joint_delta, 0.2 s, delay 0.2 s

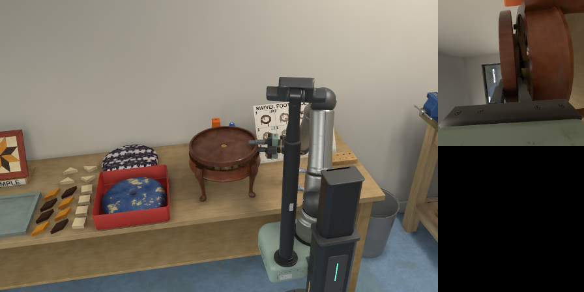R joints 21 21 14 137 97 81 -68, 447 163 224, 30 95 -1, 0 -1 -100, 24. Torso joints 408. Base. Camera -1094 515 1224, 84 -11 -53, -16 -99 -5

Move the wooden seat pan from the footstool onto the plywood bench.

R513463499506504519533476
